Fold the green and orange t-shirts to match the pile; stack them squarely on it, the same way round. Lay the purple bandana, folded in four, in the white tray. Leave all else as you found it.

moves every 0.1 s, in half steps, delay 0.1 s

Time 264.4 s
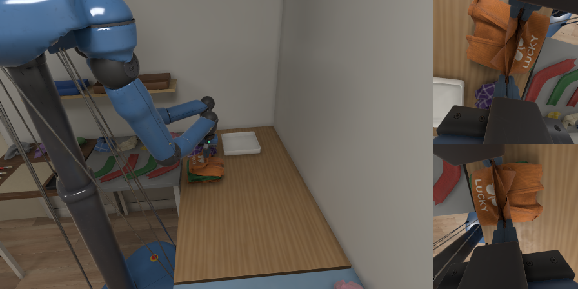C532 R480685514485598516598513512004e452625433 L477685543486599490402485490005e413623513

R498498499
hold
hold
R503500499499500502500
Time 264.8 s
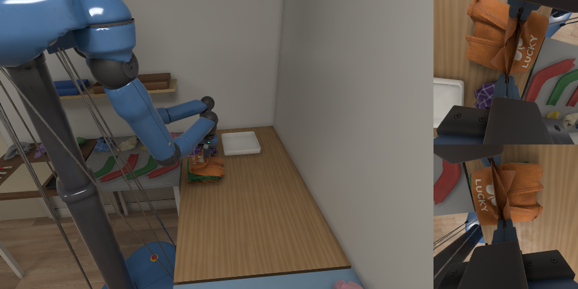C532 R479685514486598517598513512004e452625433 L476685543487599490402486490005e413623513

L502500501
hold
hold
hold
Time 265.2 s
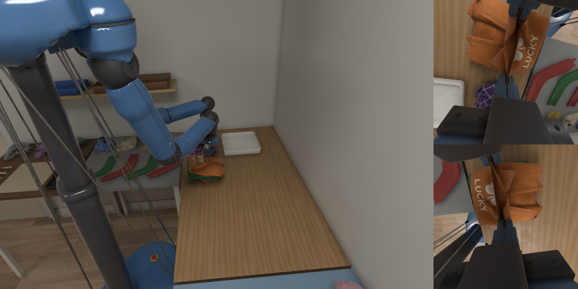C532 R480685514485598516598513512004e452625433 L476685543487599490402486490005e413623513

hold
hold
hold
hold
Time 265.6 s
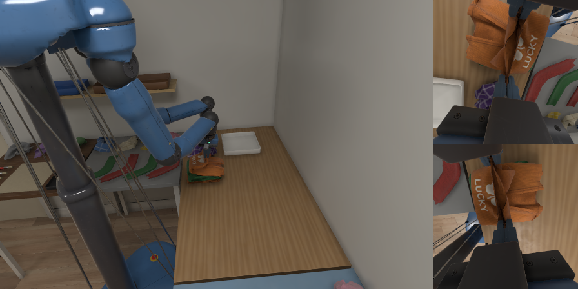C532 R480685514485598516598513512004e452625433 L476685543487599490402486490005e413623513

hold
hold
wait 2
R512510500500500504500 L512510500501500503500
R522520499498500506500 L522520499
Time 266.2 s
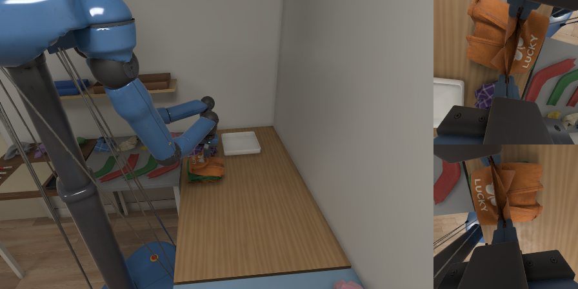C532 R481686514484597516598514512004e453625434 L477686543486599490402485490005e414623513

R526524500497498508500 L526524500500500504500
R524524499497498508500 L525524502500500504500
R522522499497500508500 L521522501500500504500
R515522498498500506500 L516522501
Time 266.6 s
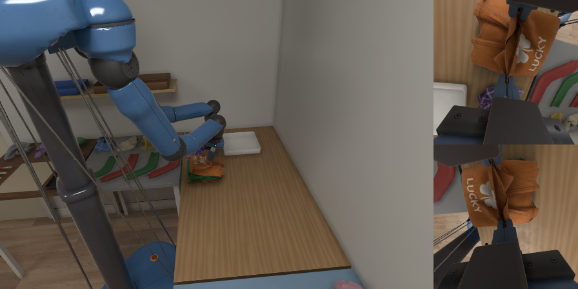C532 R486691514478597514597520512004e458622438 L483691543482598490402481490005e422619516

R513522499500498504500 L514522500502500501500
R512522500500500504500 L512520500
R512522500498500503500 L512520500500500500500
R510522499498500503500 L512522500
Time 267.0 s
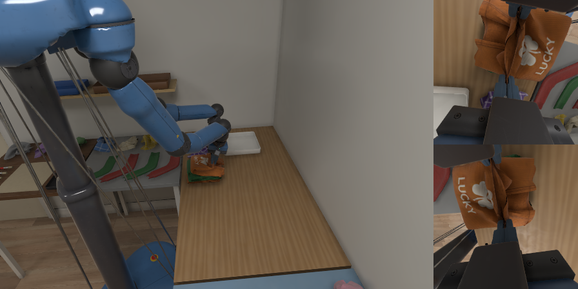C532 R489696514475596514596523512004e460620440 L485696543482598490402481490005e426616517

R509522501498500503500 L511522502
R507522500498500503500 L506522502
R506520499498498503500 L504520500
R503518499 L503518499
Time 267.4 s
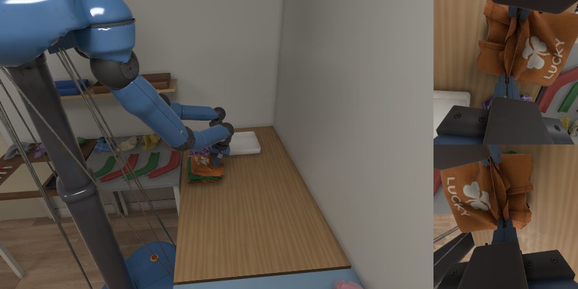C532 R490701514473595512596526512004e464617444 L487701543482598490402481490005e430612519

R500510500501500503500 L502510501
R500504500
R501500498500500500500
hold
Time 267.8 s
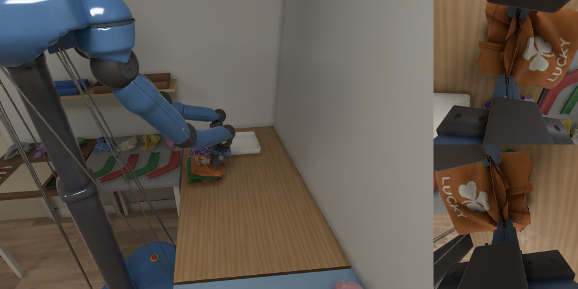C532 R491703514471595512595527512004e466615446 L487703543482598490402481490005e432610520

hold
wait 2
R497500501
hold
R498498499
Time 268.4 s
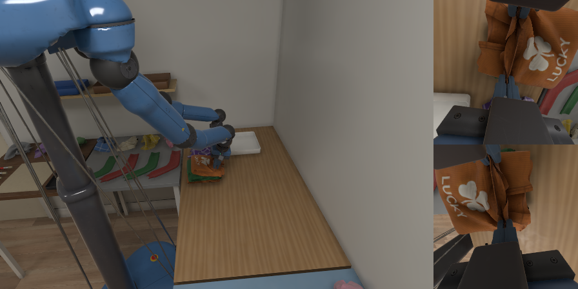C532 R491703514472595512596527512004e466615446 L487703543482598490402481490005e432611520

hold
hold
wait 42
R497502498 L499502502
R494502494499502502500 L496502502500502500500
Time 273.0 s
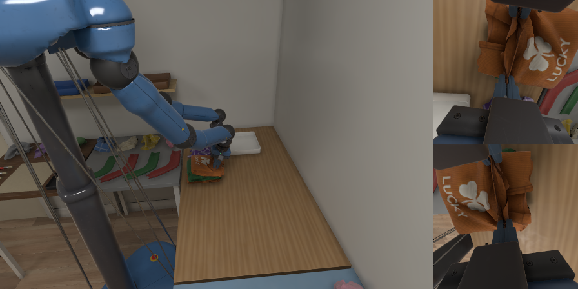C532 R491703514472595512596527512004e466615446 L487703543482598490402481490005e432611520

R494502494 L496500502
R496502495498502499510 L498502503500502500503
R497502498498502499504
R498500499500500500509 L500500500500500500508
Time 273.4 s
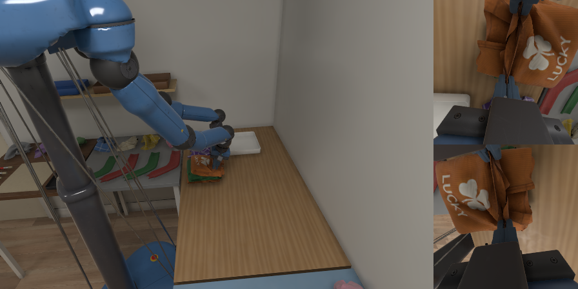C532 R490703513472595512596527511004e465616445 L487704544482598490402481491005e432610520

R503500499 L502498501501500498500
R503500499500500500511 L503498499499500497511
R503498499 L503500499
R503498499499500497507 L503500499500500500507
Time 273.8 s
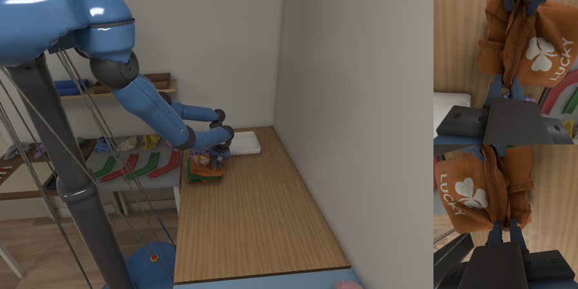C532 R490704513472595512596527511019e465616445 L487703544483598490402482491019e432611520

R504500500
R504500500501500498503 L504498500501500498503
R506500502500500496500 L506500502500500496500
R506500502499500494503 L507500500500500496503
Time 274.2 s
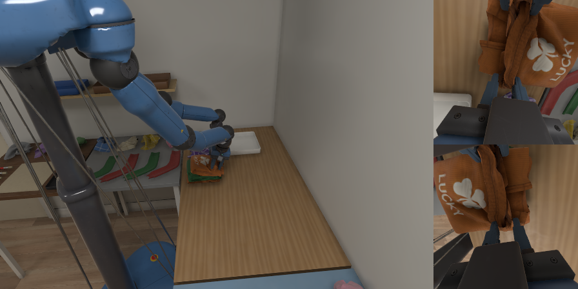C532 R491704513474596512596525511029e465616445 L488703544484598490402483491029e432610520

R506500502500500493500 L508500498500500496500
R507500500502502494500 L508502498500500496500
R506500499 L504502500
hold
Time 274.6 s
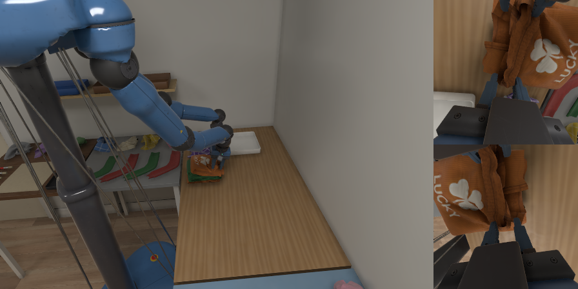C532 R493704513478597512597521510032e464617444 L490704544487599490401486491032e432610520

hold
hold
hold
hold
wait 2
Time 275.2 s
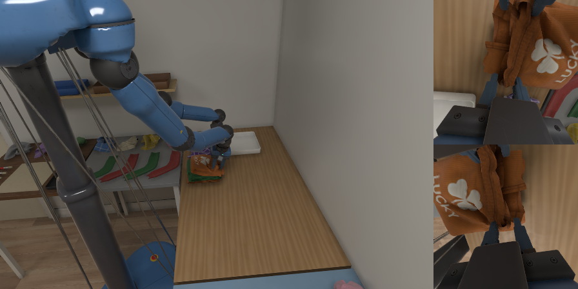C532 R493704513478597513597521510032e464617444 L490704544487599490401486491032e432610520

hold
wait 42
R506502502500500493500 L507500500500500496500
R512502503500500488500 L514502500500500493500
R515502502500500488500 L517502499501500491500
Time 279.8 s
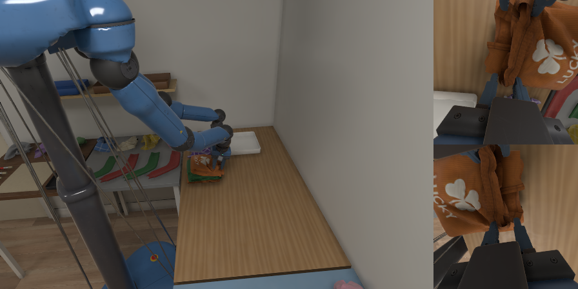C532 R494704514482598513598516510032e463617444 L492704544490599490401489491032e433610520

R517502503500500488500 L519502500501500491500
R517502503500502488500 L517502499501500491500
R517502503502502489500 L516500501501500491500
R517502503501500487500 L519502500500500488500
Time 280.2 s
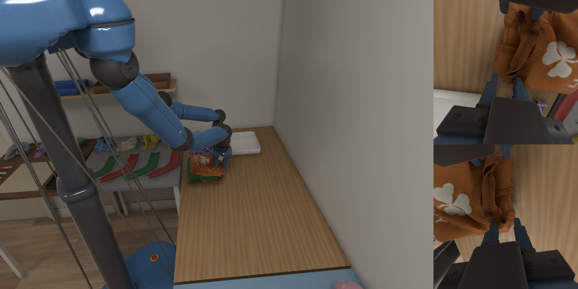C532 R498704514490599513599509509032e463617444 L495705544495600491401495491032e433610520

R517500503501500487500 L522502499500498488500
R518500502500500488500 L519500500500498488500
R519502503500502488500 L519500500501500487500
R517502503501502487500 L517502499501500487500
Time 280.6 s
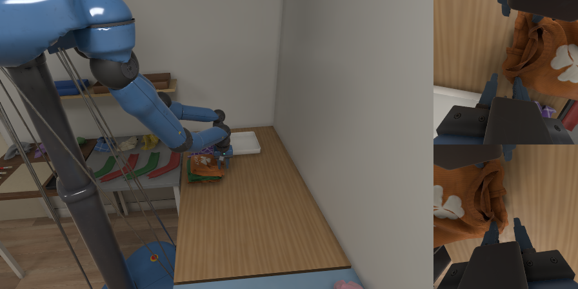C532 R502705515500599514600498509032e462618444 L500705544506599492401505490032e431612519

R512500503500500488500 L513500499500500488500
R506500502502500494500
R502498501
L500500500
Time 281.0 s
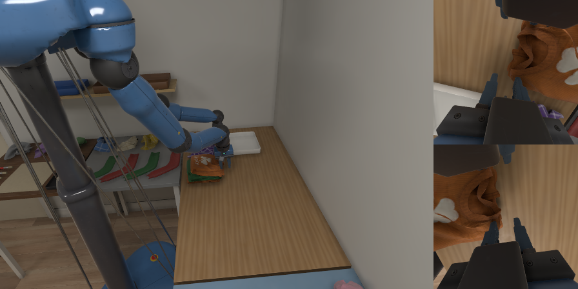C532 R504705516506599515599493508032e461618444 L502705544511599492401510490032e429613519

hold
hold
R500492500498500499503 L501492503504500498503
R499482497499500497504 L500482504505500496506
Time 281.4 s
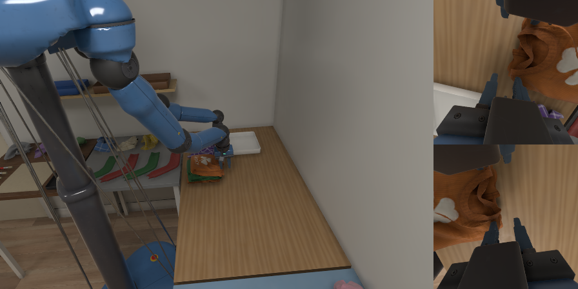C532 R504705516506599515599493508032e461619443 L502705544511599492401510490032e430613519

R499468494 L497470508505500496500
R499458494499500497506 L494458513508498495509
R500452496 L495450516508498495500
R499448494501500498500 L494448517505500496503
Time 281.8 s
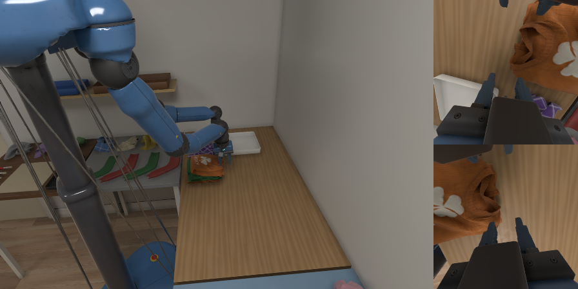C532 R504697515508599515599491508038e459621440 L501697547514599497401514490041e424617516

R500450493501500498500 L494450520505500496500
R502454494499500497503 L494454520507500497504
R500460493 L492460521510500499500
R497464493 L488464523511498502503
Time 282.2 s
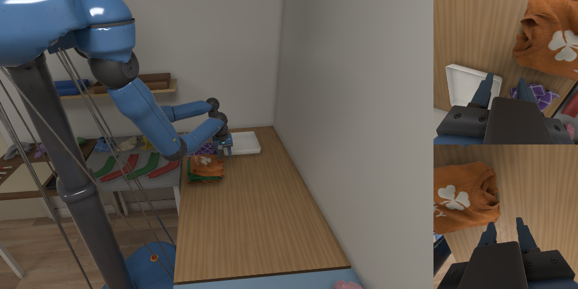C532 R504686513510598515599489508041e457623437 L500686551517598502402517491048e419620515

R496466491 L482466524512498503500
R495466490501500498503 L478466524513500501504
R493468489 L474466526513500501500
R493468489498500499500 L470468528512498503504
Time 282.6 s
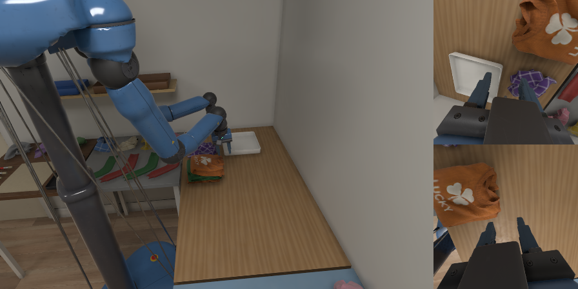C532 R503678511510598515599488508044e455624434 L495678557516598513402517492055e414622513

R492468486 L466468531512498503500
R491470485499500497503 L462470530512498503503
R489470484 L459470531512498503500
R489470484 L458470533513500501504
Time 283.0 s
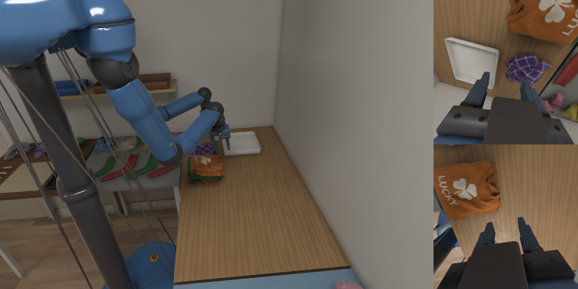C532 R501671508512598515599487508047e453625431 L487671564513597522402516492062e409624512

R488472481 L454472535513500501500
R487474480500502500503 L450474537512498503504
R487474480501502498500 L449474539512498503500
R488476481 L451476536512498503500
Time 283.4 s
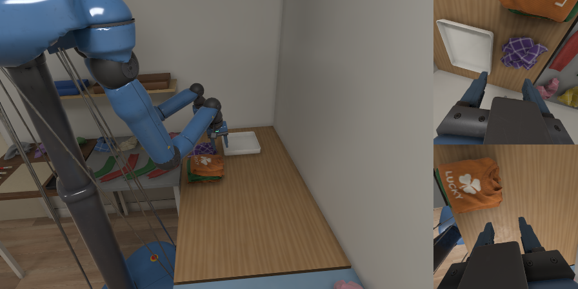C532 R499666504512598515599486508050e452626429 L477665571512594531401515493070e405626511

R493486489 L470486521
hold
R500500500
L502500501
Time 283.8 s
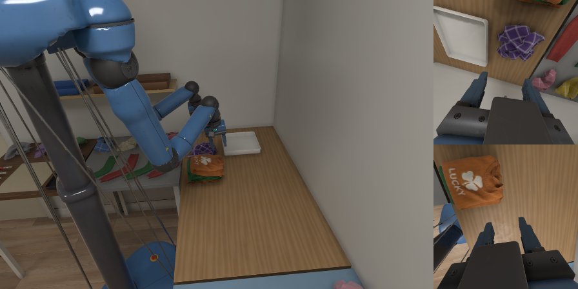C532 R497663502513598515599486507050e450627427 L472663575511593535401514493070e401627511

hold
hold
L484522521500506500495
L471546543499510502491
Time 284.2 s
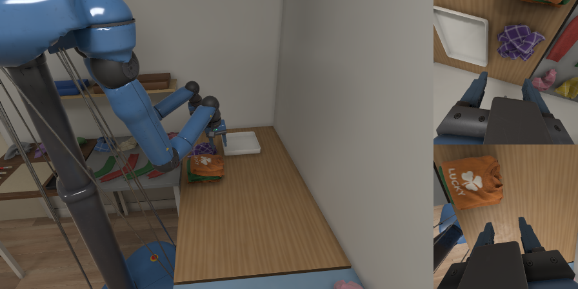C532 R497663502513598515599486507050e450627427 L471665577511593535401514495070e401627511

L469556549499510502500
L472554548499508502489
L472552544499508502500
L474550541501510503496
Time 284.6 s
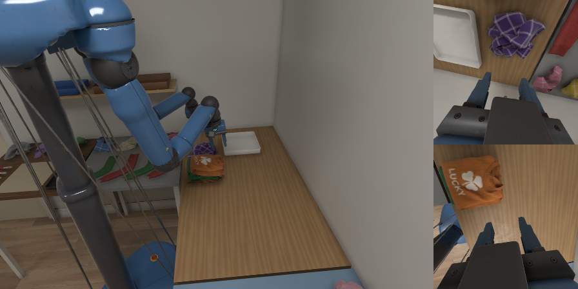C532 R497663502513598515599486508050e450627427 L465676586512594533401513500057e399627513

L477548533499510502500
L478548527499510502495
L482548522499510502500
L487546518499510502500
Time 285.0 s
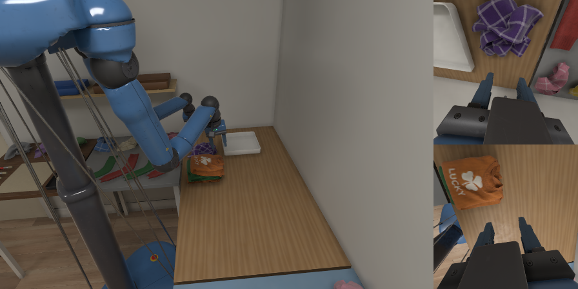C532 R497663502513598515599486507050e450627427 L459689594513594530401511509048e399627517

L489544514499508502500
L490544508499506502495
L491544506499506502500
L494542506499508502500
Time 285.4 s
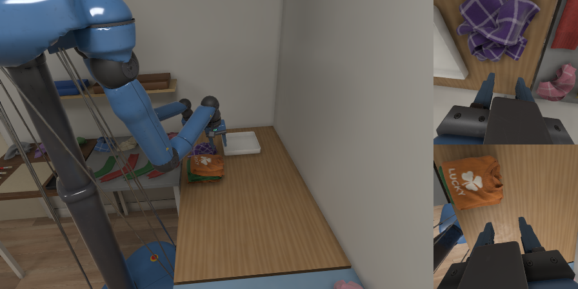C532 R497663502513598515599486507050e450627427 L457699597513595529402509515043e399626520

L494540506499508502500
L492542505499506502496
L493542503499506502500
L495538504499508502497
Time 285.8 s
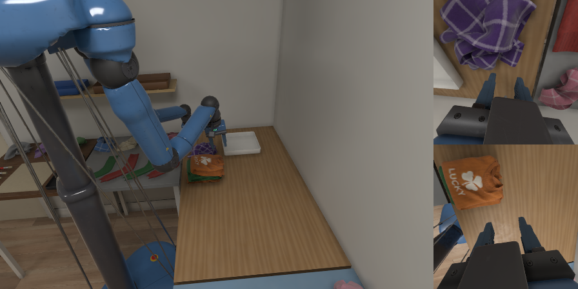C532 R497663502513598515599486507050e450627427 L456708598514595527402508520039e401624523

L496538502499508502500
L500534500499506502500
L500520500499504502500
L500506500
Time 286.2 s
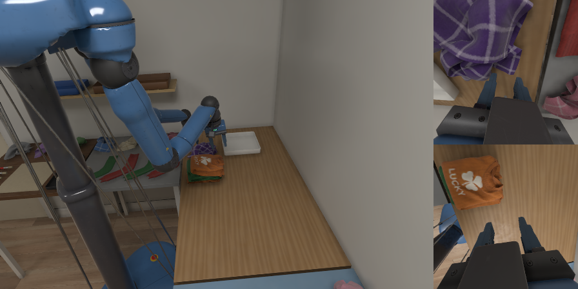C532 R497663502513598515599486507050e450627427 L455715598513596525403507524036e404622527

hold
hold
L498512499
L497526498
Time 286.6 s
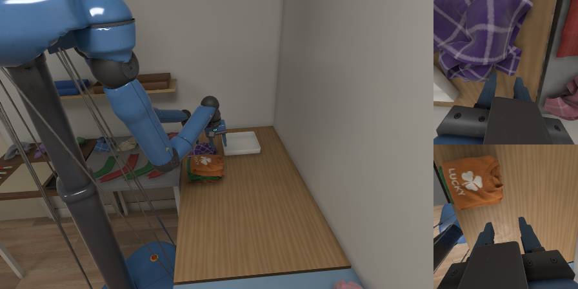C532 R497663502513598515599486507050e450627427 L455717598513596525403507525036e405622528

L497530501
L499524502
L498518499
L498512499
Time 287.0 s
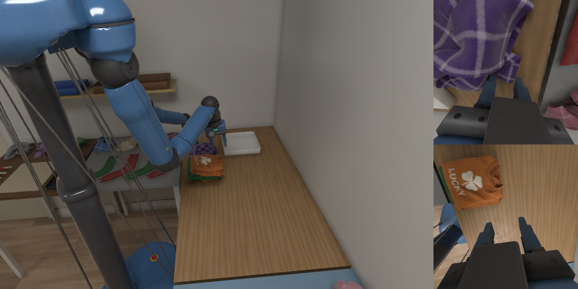C532 R497663502513598515599486508050e450627427 L455722598513596525403507525036e408619532

L498510499
L500510500
L500508500
hold
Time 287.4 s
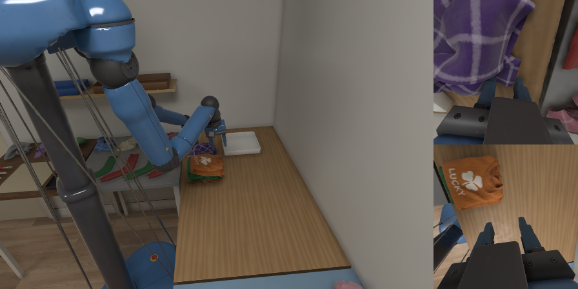C532 R497663502513598515599486507050e450627427 L455724598513596525403507525036e409617534

L499508497498500499497
hold
L498506499500500500496
hold
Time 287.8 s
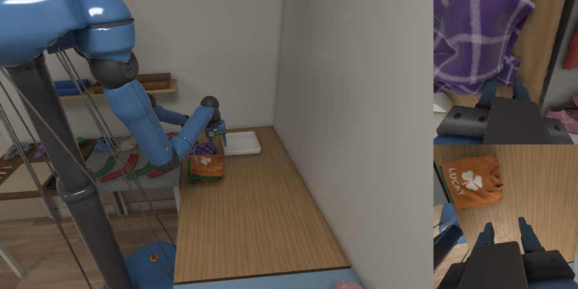C532 R497663502513598515599486508050e450627427 L455724598513596525403507525032e410617535

L501506498498500499497
hold
L499506497500500500497
L499506497
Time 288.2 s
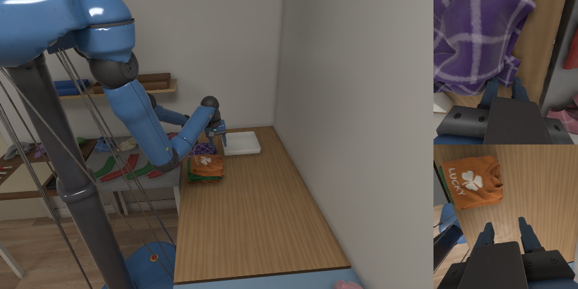C532 R497663502513598515599486507050e450627427 L455724598513596525403507525026e410617535

L499506497500500500497
hold
L502506497498500499496
hold
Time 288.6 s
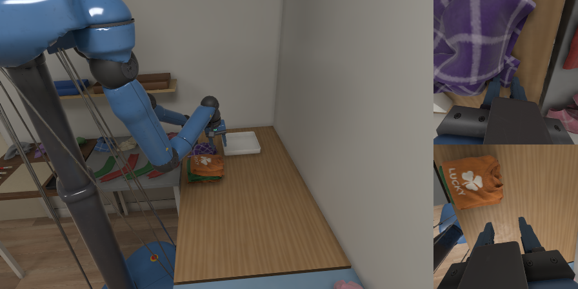C532 R497663502513598515599486507050e450627427 L455724598513596525403507525020e410617535

L500506496498500499497
hold
L499506497500500500497
hold
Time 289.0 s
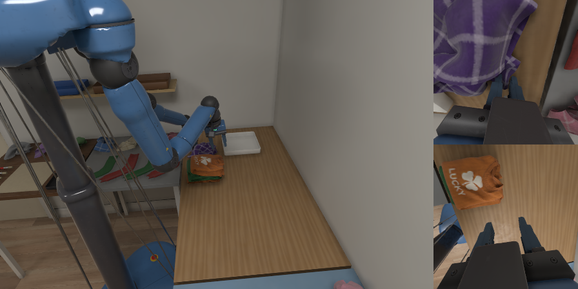C532 R497663502513598515599486507050e450627427 L455724598513596525403507525014e410616535

L500506496500500500493
L500506496500500500493
L501504498500500500495
hold
hold
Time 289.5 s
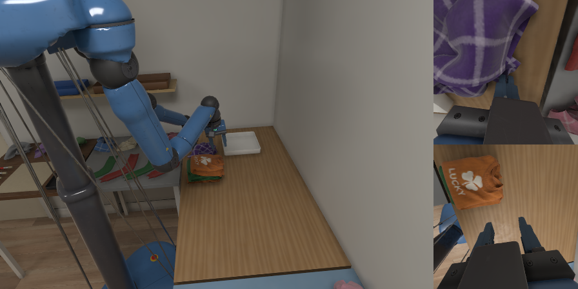C532 R497663502513598515599486507050e450627427 L456724598513596525403507525004e410616535

hold
hold
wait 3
L501504498
hold
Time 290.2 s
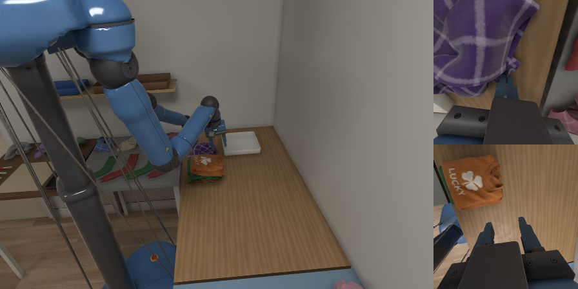C532 R497663502513598515599486507050e450627427 L456724598513596525403507525002e410616535

hold
hold
R501500498503498499500 L501490498499498497500
R503500495506498499500 L501476498
R504498493506498499500 L500466500501498498500
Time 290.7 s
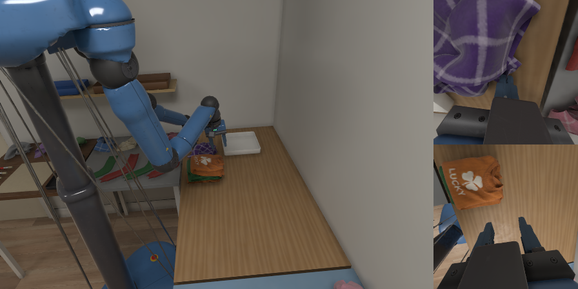C532 R498663501513598517599486508050e450628425 L456723598514596525403508524002e408619531

R504498490506498499500 L501460498502496497500
R504498490507498500500 L503456499
R503500492507498500500 L503452499500498496500
R504500493504498500500 L506448499500494493500
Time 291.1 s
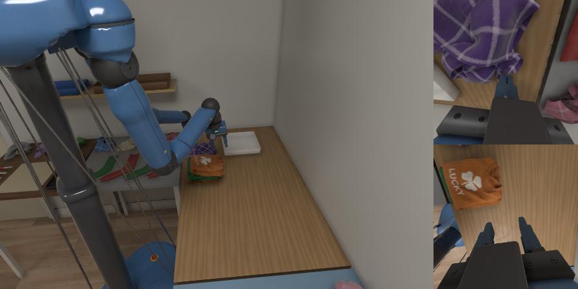C532 R498663500513597522598485509050e449628422 L457714598516595526403510522002e402623525

R504498493504498500500 L507444497502490489500
R504498493506498499500 L508438495503490488500
R503500492507498500500 L510432492500490488500
R503498492507496500500 L512426489500490488500
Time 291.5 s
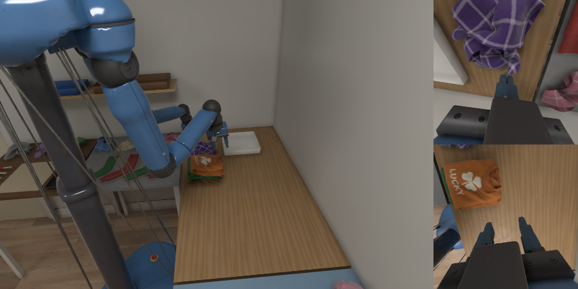C532 R499663498513596525598484510050e448629420 L458702597521594529403516517002e398626519

R504498490506496499500 L515422488501490487500
R504500490506498499500 L516420486501490487500
R504500493507498500500 L516418486500490488500
R503498495507498500500 L513418487500490488500
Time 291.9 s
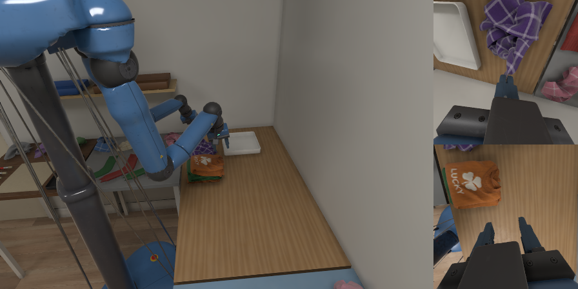C532 R500663496512595530598484511050e447629417 L461685594527591531404526509002e394628514

R504498493506498499500 L515416488503490488500
R504498490506498499500 L512418489503490488500
R503498492507498500500 L511418490501490487500
R504498493507498500500 L510416492501490484500
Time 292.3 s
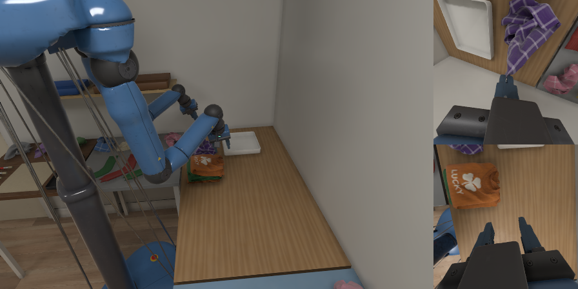C532 R501662495512593536598483512050e445630414 L464664591534587536407535502002e393629511

R504498493506498499500 L510416492502490485500
R503500492504498500500 L509414494503492483500
R503500492506498499500 L509410496503492483500
R504498493507498500500 L508408495503492483500
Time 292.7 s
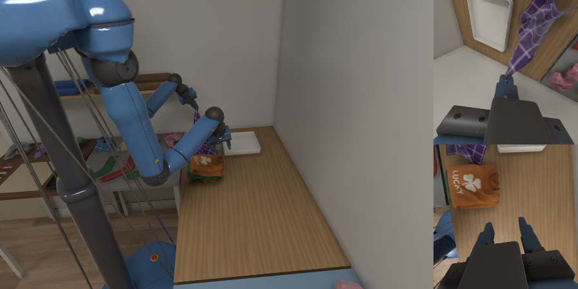C532 R502662493512591539598482513050e444630413 L466647590540583539411545497002e393629511

R503498492507498500500 L509408494503492483500
R503498492506498499500 L509410494503492483500
R503498492506498499500 L508412495505492482500
R504498493507498500500 L508414495505492482500
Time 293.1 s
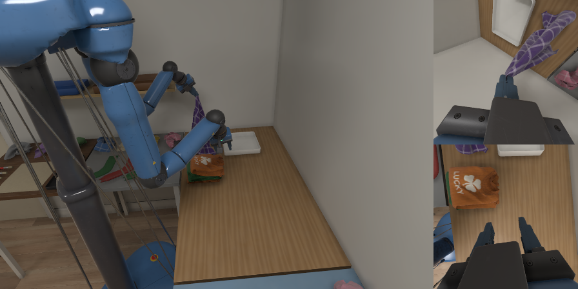C532 R503662492512589545597481513050e442631410 L468624588549574545419558492002e396628514

R504498493507498500500 L508416495503492483500
R503498492506498499500 L508420495503492483500
R504500490504498500500 L509426494503494483500
R504498490506498502500 L509430494503496483500
